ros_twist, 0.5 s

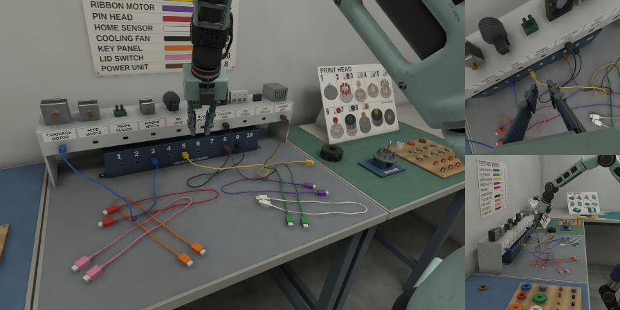R 661 -125 961, 38 -17 -91, -43 -90 -1, 26. Base. Camera 87 258 1263, 66 -58 -49, -63 -77 6

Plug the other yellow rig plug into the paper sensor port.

twist: {linear: {x: -0.107, y: -0.120, z: 0.026}, angular: {x: 0.04, y: 0.04, z: -1.17}}
gripper: {position: 0.026}
cmd_vel: {linear: {x: 0.000, y: 0.000}, angular: {z: 0.000}}
